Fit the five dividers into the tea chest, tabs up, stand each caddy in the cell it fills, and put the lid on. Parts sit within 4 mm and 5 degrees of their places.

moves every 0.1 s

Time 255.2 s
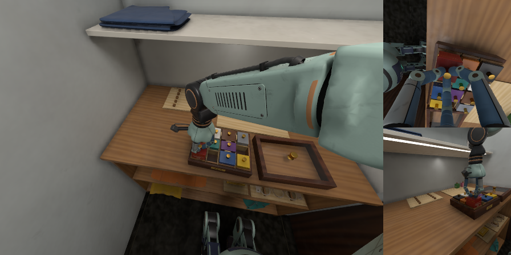C551 R511613317502600499551500586008t500488646i511506646m489506646e549511250

R500505500
R500505500
R500505500
R500505500
R500506500
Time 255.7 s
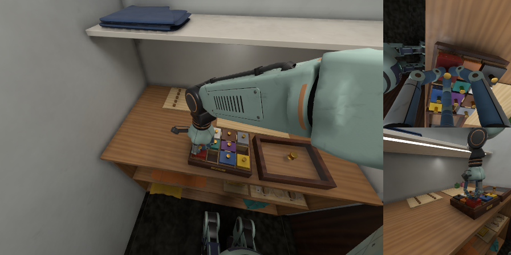C551 R511615317502600499551500586008t500488646i511506646m489506646e548512251

R500506500
R500505500
R500505500
R500505500
R500505500
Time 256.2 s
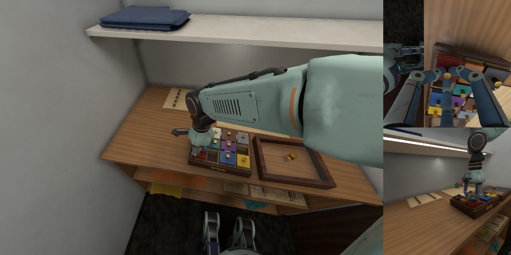C551 R511619317502600499551500586008t500488646i511506646m489506646e547512253

R500505500
R500504500
R500502500
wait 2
Rt500506497i493495496m507496496
Rt500501500i499499500m501499500
Rt500498500i502501500m498501500
